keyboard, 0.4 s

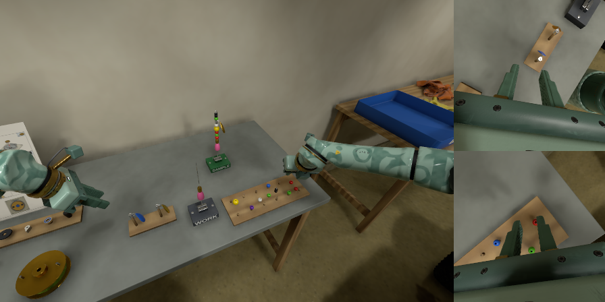R 243 544 499, 1 89 46, 100 1 -5, 25. L -345 458 321, 33 89 31, 68 0 -73, 35. Base. Camera 1464, 0 66 75, 100 0 0

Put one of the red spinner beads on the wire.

R> d6 f3 w3 e1
